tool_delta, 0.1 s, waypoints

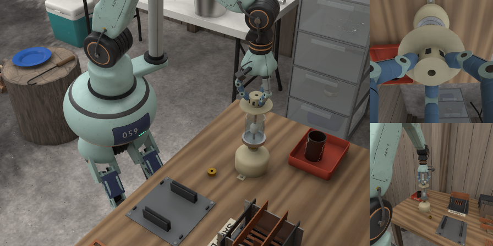R 172 713 992, 1 100 0, -34 0 94, 34, tips 0 -26 146, 22 13 146, -20 12 146. Base. Camera 989, -3 63 78, 100 4 0

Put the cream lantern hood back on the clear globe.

R500500526500500500486t500511496i483490492m516494493 B500500500
